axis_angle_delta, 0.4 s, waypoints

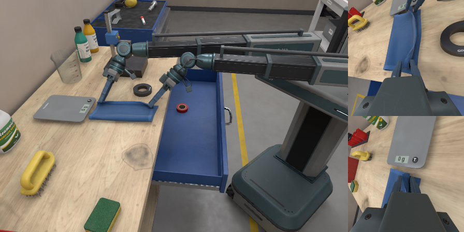R 867 -571 933, 69 20 -69, -43 -65 -63, 23. L 712 -412 934, 71 -17 -69, -54 -76 -37, 23. Camera 1151 303 1568, -47 -60 -65, -78 62 0

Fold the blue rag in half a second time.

right position: -1.0 -1.0 1.1; rotation: 0.28 -0.96 0.00 3.5; gripper: 4.0
left position: -0.9 -1.0 0.6; rotation: -0.16 -0.99 0.00 2.3; gripper: 4.0
